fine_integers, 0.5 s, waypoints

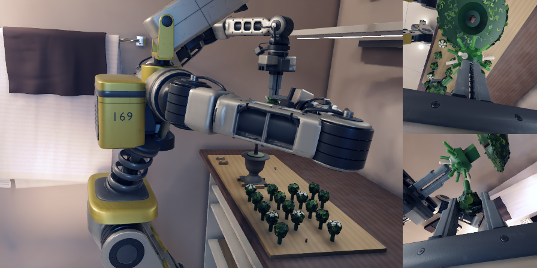R 384 -3 1100, -8 100 -3, -34 -6 -94, 34. L 427 75 1123, 0 0 -100, 100 7 0, 4. Base. Camera -163 -886 1255, 33 91 -25, 94 -33 6
38441,-339,109967,-16003,2128,3323,3434,42650,7469,112255,21415,22941,-29,382,0,0,0

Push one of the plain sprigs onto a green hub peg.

39048,914,109667,-16042,2113,3364,3317,42649,7483,112264,21414,22942,-31,0,9,-3,-5
